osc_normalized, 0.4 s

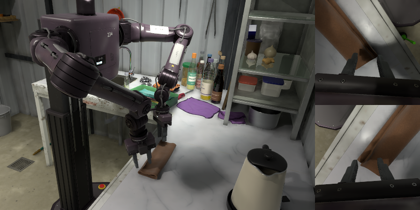R 379 -97 51, 8 13 -99, 67 73 15, 44. L 363 117 51, 10 -11 -99, -76 64 -15, 44. Camera 753 -802 676, -38 83 -42, 90 44 5

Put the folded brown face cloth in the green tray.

[0.061, -0.025, -0.006, 0.022, -0.024, 0.429, 0.20, 0.055, 0.032, -0.008, -0.023, -0.021, -0.411, 0.20]
